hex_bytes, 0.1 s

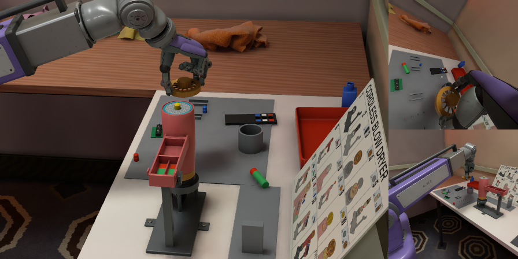R -41 590 1252, 0 100 0, 81 0 58, 62, tips 15 8 123, 24 85 123, 6 85 123, -8 28 64, -17 31 57. Base. Camera 795, -2 49 87, 100 4 0

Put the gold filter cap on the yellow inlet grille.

74775E76B80E80A7E17F5800800800800800800800800800800800800800800800800800800
